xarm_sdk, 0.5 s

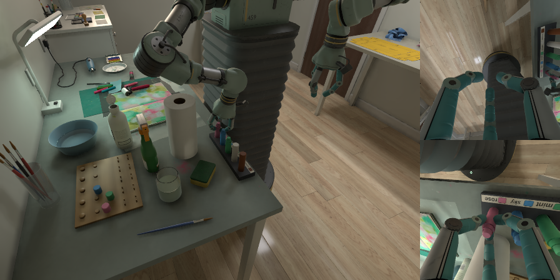R 239 -233 67, -24 -11 -97, 86 -48 -16, 15, tips 0 -15 145, 13 8 143, -15 7 145. L 428 44 270, -1 0 -100, 24 -97 0, 28, tips 0 22 147, 19 -11 147, -19 -11 146. Base. Camera 936 -566 648, -71 30 -64, 39 92 0
right.set_servo_cartesian([239.3, -232.9, 67.5, -170.6, 11.9, 63.0])
right.set_gripper_position(91)
right.move_thumb(0.0, -15.1, 145.0)
right.move_index(13.0, 7.9, 143.5)
right.move_middle(-15.3, 6.5, 144.9)
left.set_servo_cartesian([428.4, 43.5, 270.0, -179.7, 0.4, 13.9])
left.set_gripper_position(166)
left.move_thumb(0.0, 21.8, 147.0)
left.move_index(19.4, -11.0, 146.8)
left.move_middle(-18.5, -10.7, 146.4)
base.move(0.0, 0.0, 0.0)

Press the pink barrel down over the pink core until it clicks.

right.set_servo_cartesian([237.8, -232.8, 71.5, -170.5, 12.1, 63.0])
right.set_gripper_position(138)
right.move_thumb(0.0, -20.3, 144.9)
right.move_index(16.1, 10.3, 143.1)
right.move_middle(-19.6, 7.7, 144.9)
left.set_servo_cartesian([428.0, 43.3, 270.5, -179.8, 0.3, 13.9])
left.set_gripper_position(167)
left.move_index(20.2, -10.8, 146.1)
left.move_middle(-18.6, -10.8, 146.3)
base.move(-0.2, 0.0, 0.0)
